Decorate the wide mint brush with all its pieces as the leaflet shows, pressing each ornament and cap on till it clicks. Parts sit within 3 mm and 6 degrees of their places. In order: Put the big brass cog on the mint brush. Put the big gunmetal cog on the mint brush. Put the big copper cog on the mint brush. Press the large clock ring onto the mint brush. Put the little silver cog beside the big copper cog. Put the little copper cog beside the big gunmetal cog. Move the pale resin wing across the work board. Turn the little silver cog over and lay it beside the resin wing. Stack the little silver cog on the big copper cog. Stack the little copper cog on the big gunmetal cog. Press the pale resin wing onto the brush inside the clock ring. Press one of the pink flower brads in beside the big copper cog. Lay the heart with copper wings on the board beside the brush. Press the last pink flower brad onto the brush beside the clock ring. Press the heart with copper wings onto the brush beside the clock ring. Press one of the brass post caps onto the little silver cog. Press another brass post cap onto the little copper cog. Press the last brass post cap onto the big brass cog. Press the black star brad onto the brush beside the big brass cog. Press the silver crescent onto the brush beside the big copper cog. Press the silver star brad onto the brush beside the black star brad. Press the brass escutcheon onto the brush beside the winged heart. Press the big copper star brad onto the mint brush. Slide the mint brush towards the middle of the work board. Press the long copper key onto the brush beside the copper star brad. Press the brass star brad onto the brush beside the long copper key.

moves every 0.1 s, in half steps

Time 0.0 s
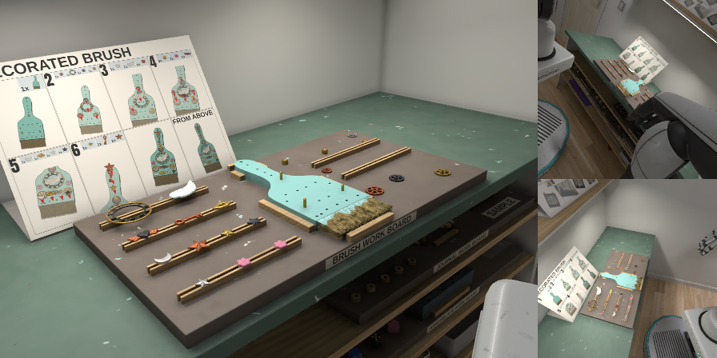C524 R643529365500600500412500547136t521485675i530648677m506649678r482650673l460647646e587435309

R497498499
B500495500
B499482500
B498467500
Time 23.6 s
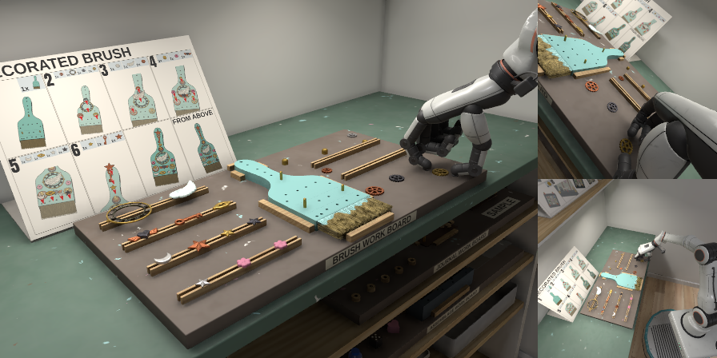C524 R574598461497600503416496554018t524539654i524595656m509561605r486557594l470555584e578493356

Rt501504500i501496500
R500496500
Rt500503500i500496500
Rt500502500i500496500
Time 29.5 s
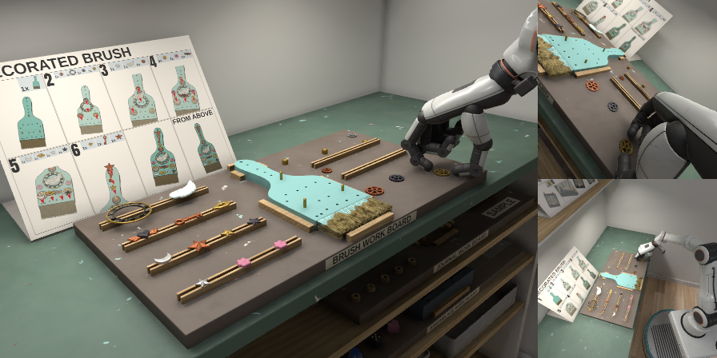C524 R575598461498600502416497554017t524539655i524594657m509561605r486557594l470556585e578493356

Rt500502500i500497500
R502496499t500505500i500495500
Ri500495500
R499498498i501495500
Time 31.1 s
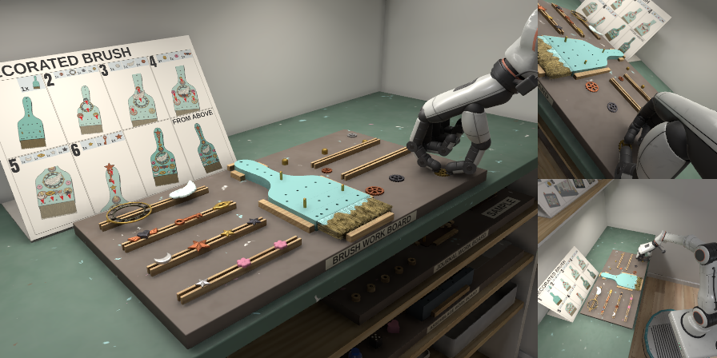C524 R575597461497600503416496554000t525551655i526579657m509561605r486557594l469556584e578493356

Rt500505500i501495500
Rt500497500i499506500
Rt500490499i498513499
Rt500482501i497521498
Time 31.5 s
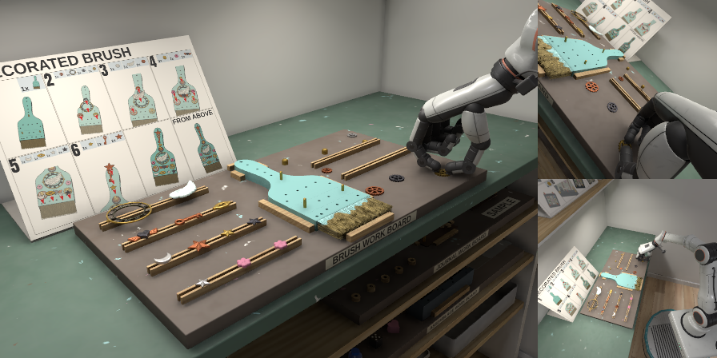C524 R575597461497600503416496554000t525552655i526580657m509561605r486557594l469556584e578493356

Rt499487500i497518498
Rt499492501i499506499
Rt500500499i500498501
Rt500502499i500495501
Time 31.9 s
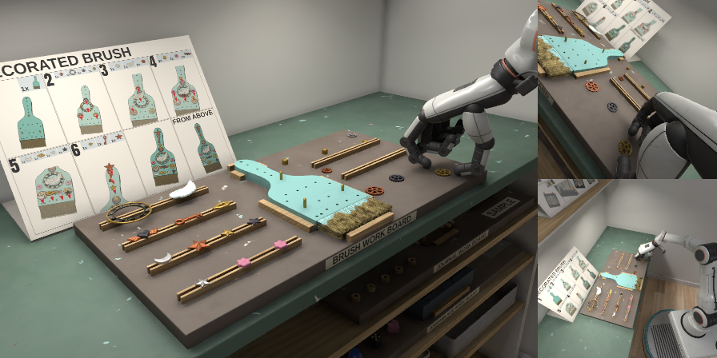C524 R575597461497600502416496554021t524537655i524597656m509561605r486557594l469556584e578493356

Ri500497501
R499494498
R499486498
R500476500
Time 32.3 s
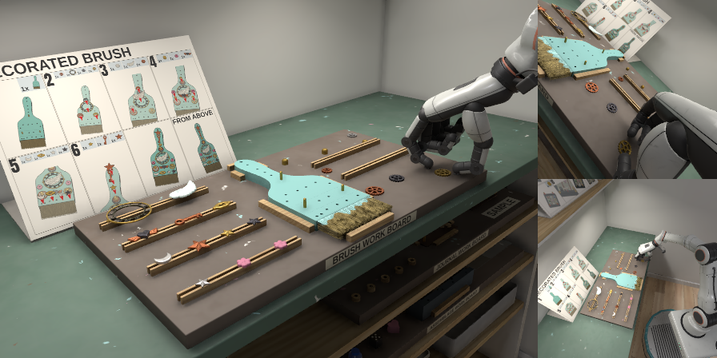C524 R575596461497600503416496554018t524539654i524594657m509561605r486557594l469556584e578493356

R501468502
R502468503
R503484505
R503502505
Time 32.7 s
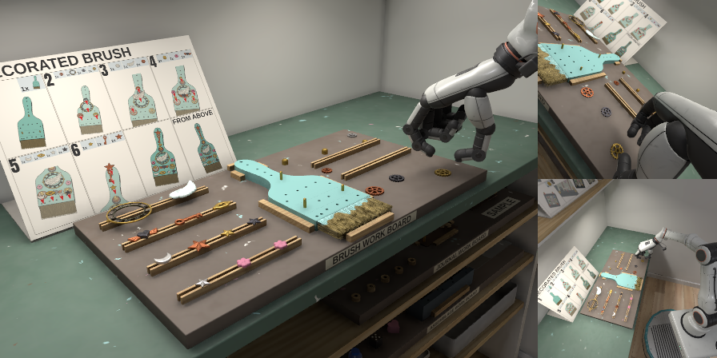C524 R575591462497600503416496554018t524539654i524594657m509561605r486557594l469556584e578492355

R501508502
hold
hold
R498506494
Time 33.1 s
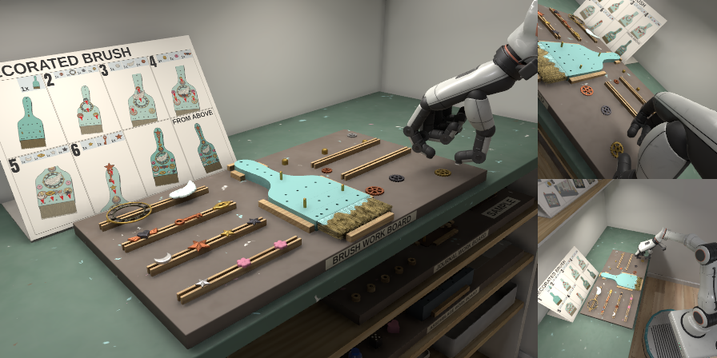C524 R576592462497600503416496554018t524539654i524594657m509561605r486557594l469556584e578493356

R497514492
R496518491
R497516492
R498512494
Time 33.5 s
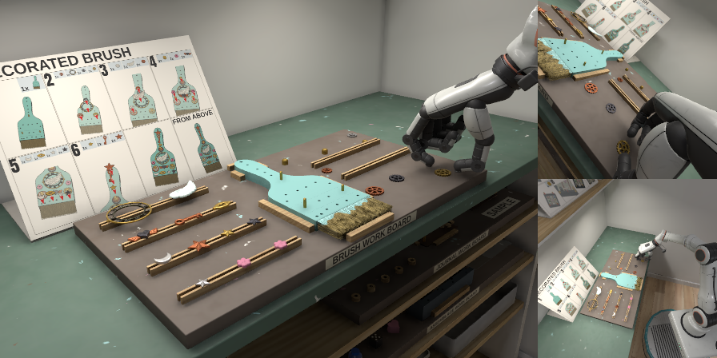C524 R575596461497600503416496554018t524539654i524594657m509561605r486557594l469556584e578493355

R499510496
R499508498
R500506500
hold
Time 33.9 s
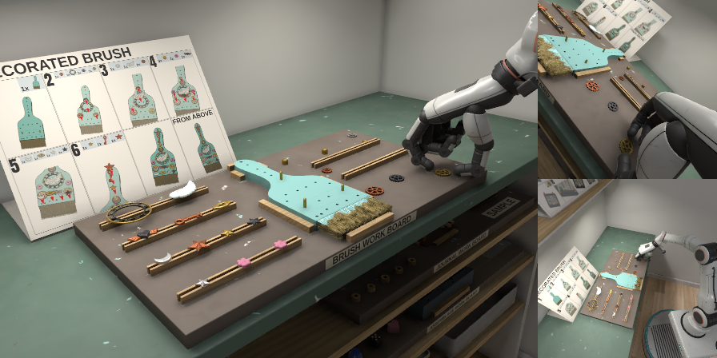C524 R575598461497600502416496554018t524539654i524594657m509561605r486557594l469556584e578493356

R499500498
hold
R499498498
hold
R499496498
R499494498t500501500i500497500
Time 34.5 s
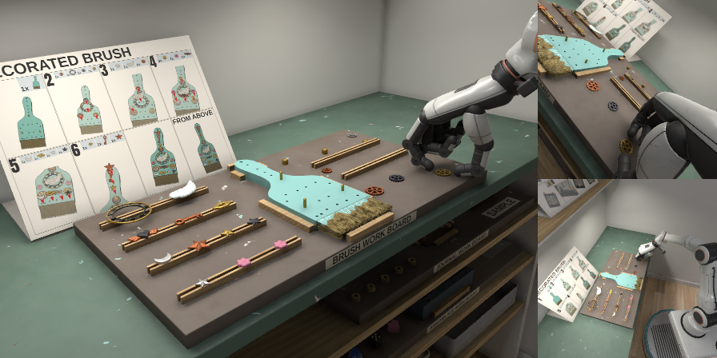C524 R575598461497600503416496554018t524539654i524594657m509561605r486557594l469556584e578493356

R500494500499500498500t500503500i500495500
hold
Rt500503500i501495500
Rt500503500i501495500
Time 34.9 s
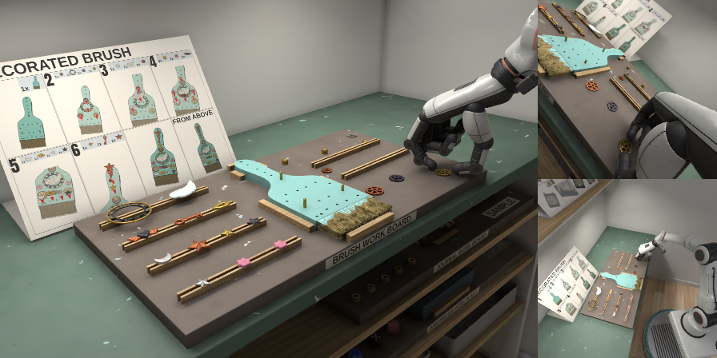C524 R575597461498600502416497554012t524542654i525589657m509561605r486557594l469556584e578493356

Ri501495500
Rt500503500i500495500
Rt500503500i499500500
Rt500504500
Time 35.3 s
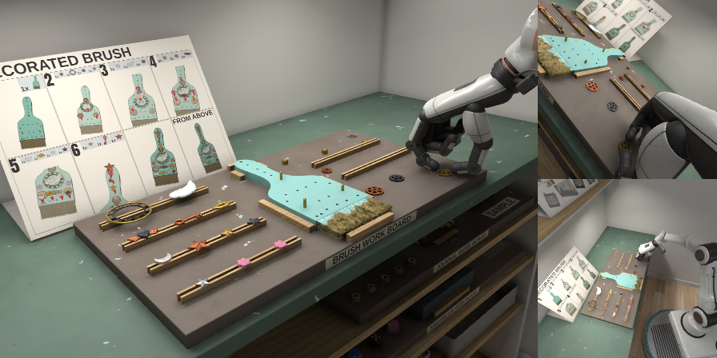C524 R575597461498600502416497554006t524545654i525585657m509561605r486557594l469556584e578493356

Rt500504500
Rt500504500i500501500
Rt500504500
Rt500504500
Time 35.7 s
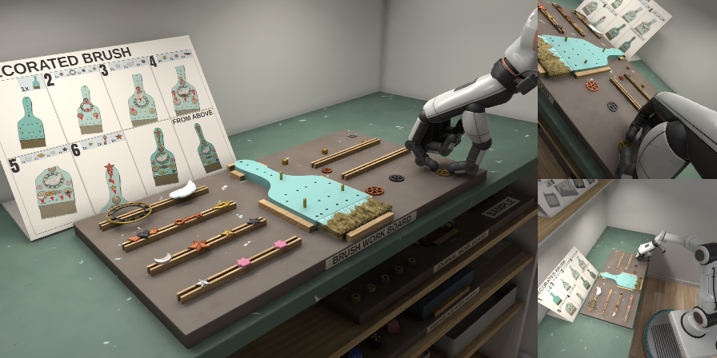C524 R575597461498600502416497554002t524550655i525586657m509561605r486557594l469556584e578493356

hold
Rt500503500
Rt500503500
Rt500503500
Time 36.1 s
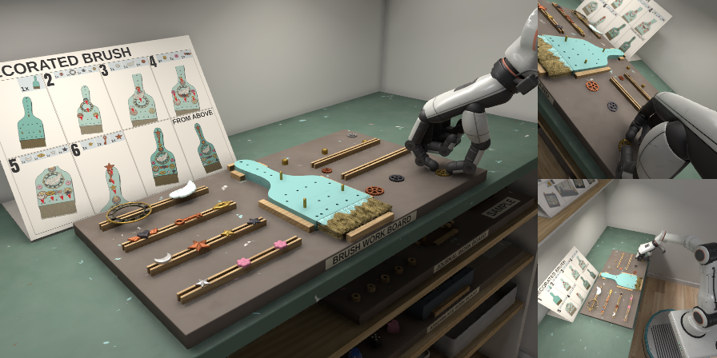C524 R575597461498600502416497554000t524553655i525586657m509561605r486557594l469556584e578493356

Rt500503500
Rt500500499i500497499
Rt501501498i501495498m500500497r500501497l501500498
Rt501502498i501495498m500500496r500500496l501500496
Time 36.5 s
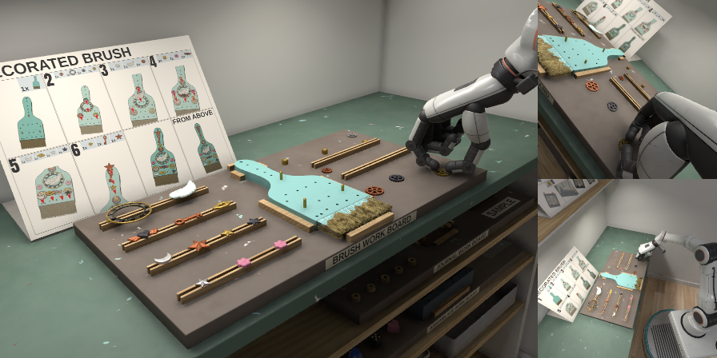C524 R575597461498600502416497554000t525555654i526583656m509561603r486557592l470556583e578493356

Ri501496498m500500496r500500496
Rt500499501i500500501m499501503r500500503l500500502
Rt499501502i500497502
Rt499502502
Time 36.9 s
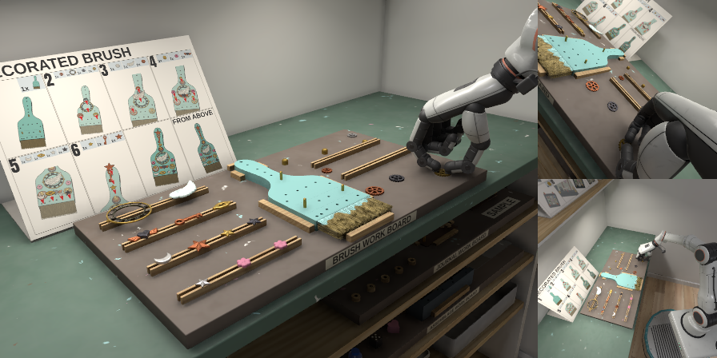C524 R575597461498600502416497554000t525556654i526581657m509562605r486557594l470556584e578493356

Rt499503500i500495500r500500501
Rt500492500i499504500m500500501
Rt500483500i498511499
Rt500480501i497519499
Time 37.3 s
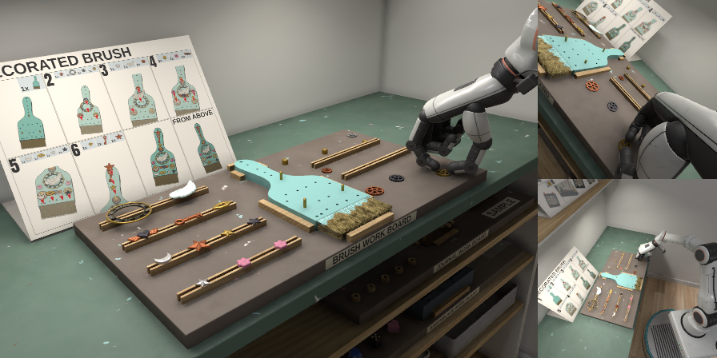C524 R575597461498600502416497554007t524546655i525587656m509562606r486557594l469556584e578493356

Rt500487500i498512499
Rt500496500i499504500
hold
hold
R499496498i500499500
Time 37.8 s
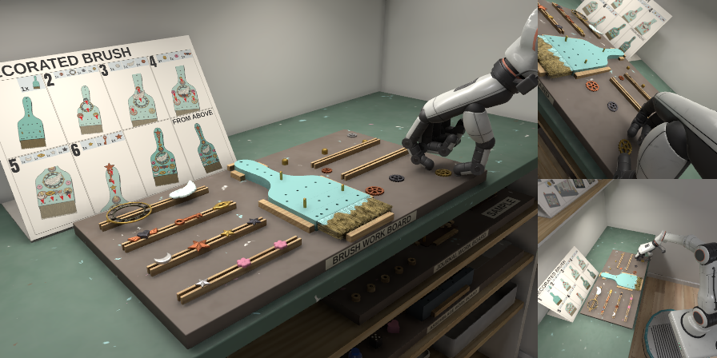C524 R575597461498600502416497554018t524539655i524595656m509562606r486557594l469556584e578493356

R499494498
R499486498
R500476500
R501468504
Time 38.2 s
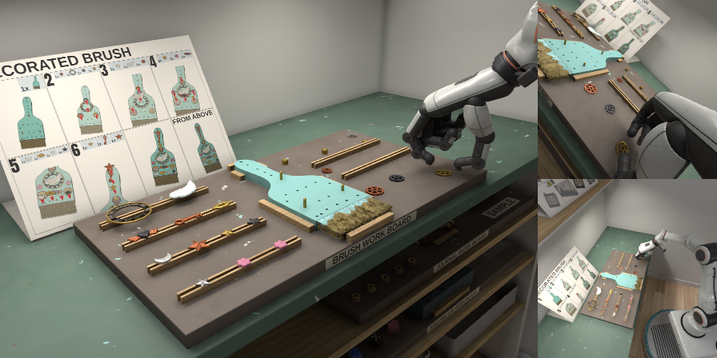C524 R575594461498600502416497554018t524539655i524595656m509562606r486557594l470556584e578493355

R503472508
R505490507
R502506503
R501508502501500502500
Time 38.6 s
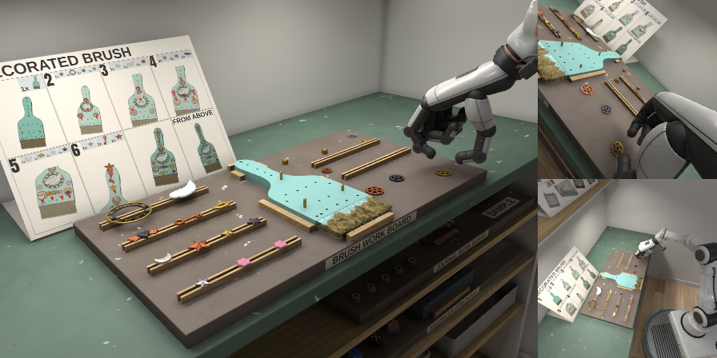C524 R576592463497600502416497554018t524539655i524595656m509562606r486557594l470556584e578493356

hold
R499498498
hold
R498500497
R497506495
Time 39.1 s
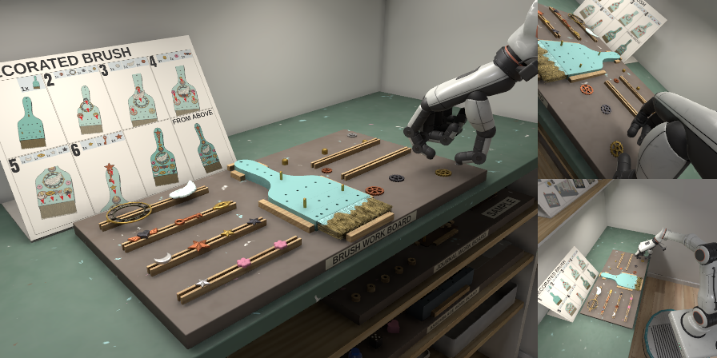C524 R576593463497600502416496554018t524539655i524595656m509562606r486557594l470556584e578493356

R494514492
R496518491
R497516492
R497512495
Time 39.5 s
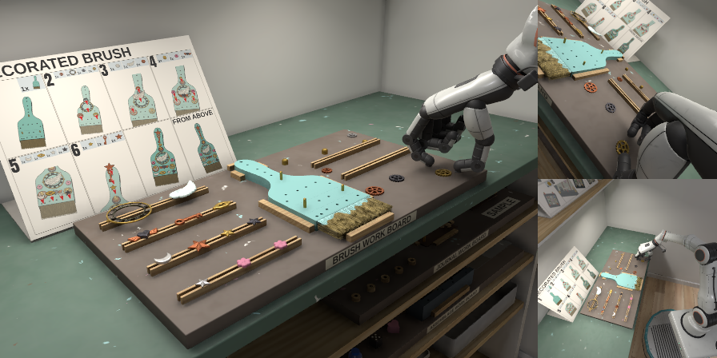C524 R575596461497600502416496554018t524539655i524595656m509562606r486557594l470556584e578493356

R498510497
R499508498
R502504499
R499502498
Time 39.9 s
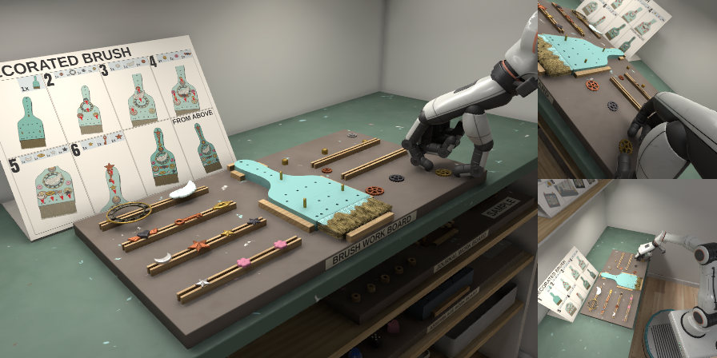C524 R575598461497600502416496554018t524539655i524595656m509562606r486557594l470556584e579494356

R499500498
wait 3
R499502498
hold
hold
R499500498t500501500i500499500
R499498498t500502500i500497500
Rt500504500i500495500
hold
Rt500503500i500495500
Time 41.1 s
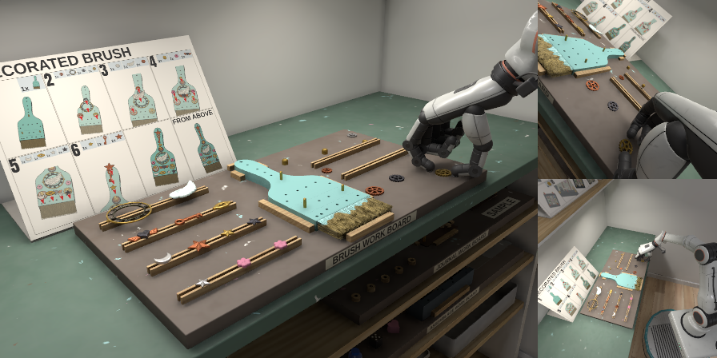C524 R575598461497600502416496554013t524542655i524591657m509562605r486557594l470556584e578493356

Rt500502500i500495500
Rt500502500i501495500
Rt500502500i501495500
Rt500503500i501495500
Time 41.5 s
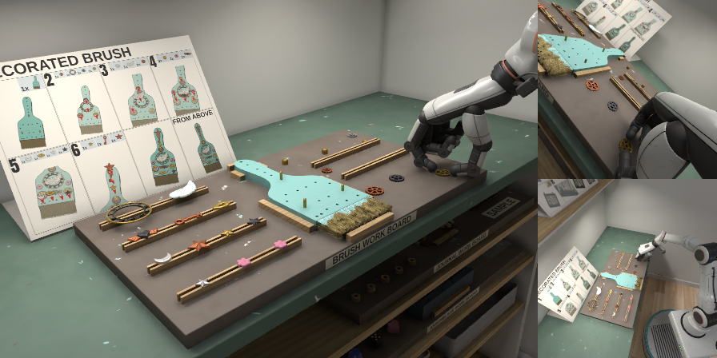C524 R575598461497600502416496554009t524544655i525587657m509562605r486557594l470556584e578493356

Rt500500499i500498499
Rt501504498i501494497m500500497r500501497l501500498
Rt501508496i501491495m500499495r500500496l501501496
Rt501510496i501490495r500500496
Rt501512496i502489495m500500495r500500496l501501496
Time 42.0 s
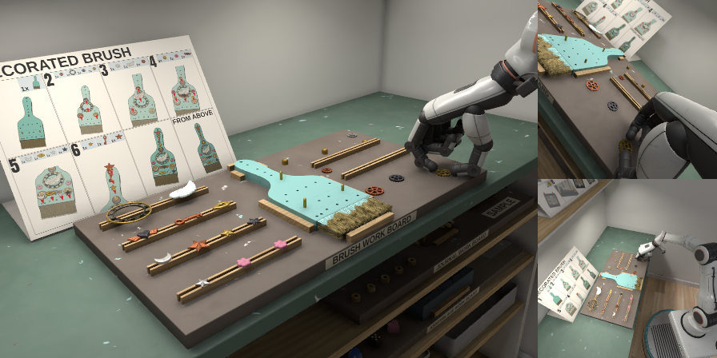C524 R575598461497600502416496554009t524544655i525586657m509561601r486557590l470557581e578493356

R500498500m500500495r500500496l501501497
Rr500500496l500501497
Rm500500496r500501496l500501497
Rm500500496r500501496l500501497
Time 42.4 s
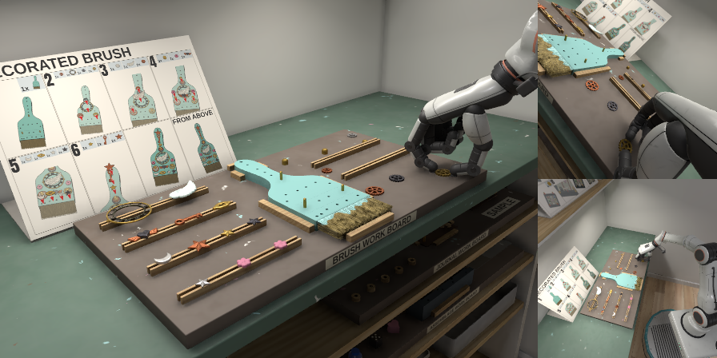C524 R575598461497600502416496554008t524544655i526587657m509561596r486557586l470558577e579494356

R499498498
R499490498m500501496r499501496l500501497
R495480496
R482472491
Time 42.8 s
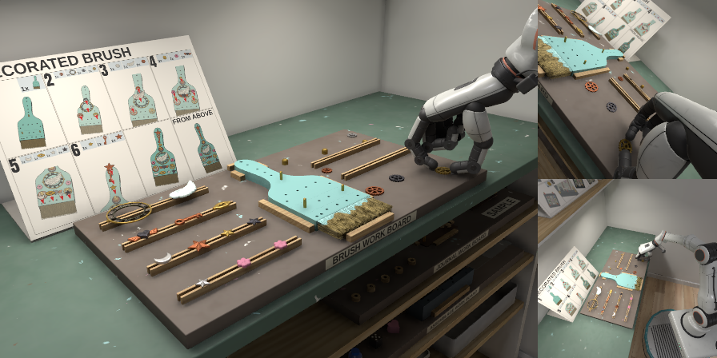C524 R575596461497600503416496554009t524544655i526587657m509562591r486559581l469559574e578493356

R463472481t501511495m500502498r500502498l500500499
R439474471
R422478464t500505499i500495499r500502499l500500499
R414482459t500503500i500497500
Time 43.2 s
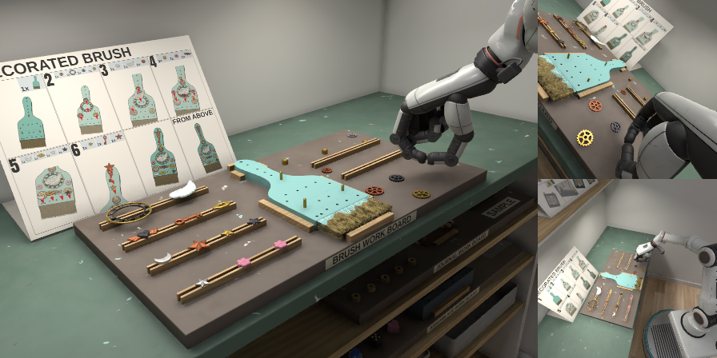C524 R563591456497600503416496554000t525555651i527575652m509564589r486560579l469559572e573487349

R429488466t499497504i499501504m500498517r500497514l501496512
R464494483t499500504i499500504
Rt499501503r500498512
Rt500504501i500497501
